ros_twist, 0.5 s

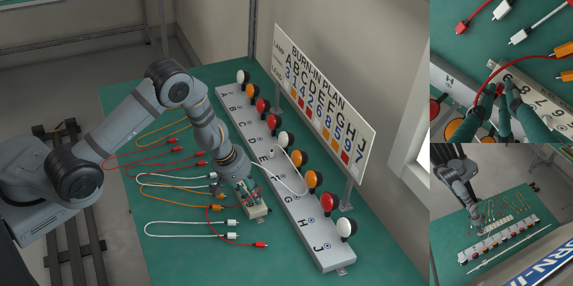R 571 -289 855, 33 -27 -91, -71 57 -43, 21. Base. Camera -146 -888 1945, 50 54 -68, 72 -69 -2

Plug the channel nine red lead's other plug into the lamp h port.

twist: {linear: {x: -0.014, y: 0.010, z: 0.047}, angular: {x: 0.00, y: 0.00, z: 0.00}}
gripper: {position: 0.030}
cmd_vel: {linear: {x: 0.000, y: 0.000}, angular: {z: 0.000}}
